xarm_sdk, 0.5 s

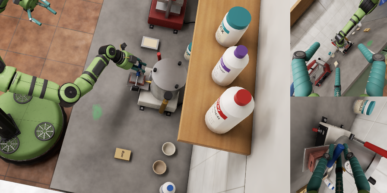R 680 -395 149, 63 -41 -66, 78 33 53, 27. L 398 -40 371, 36 -93 -7, -91 -33 -26, 102. Camera 174 -919 1608, 27 25 -93, 82 -56 9
right.set_servo_cartesian([680.1, -395.0, 149.0, 141.0, 31.9, 89.9])
right.set_gripper_position(226)
left.set_servo_cartesian([397.6, -39.6, 371.2, -105.5, -74.6, -143.7])
left.set_gripper_position(850)

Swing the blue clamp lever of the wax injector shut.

right.set_servo_cartesian([675.9, -392.8, 144.7, 142.3, 33.4, 92.3])
right.set_gripper_position(179)
left.set_servo_cartesian([395.0, -39.1, 372.1, -105.1, -74.5, -144.1])
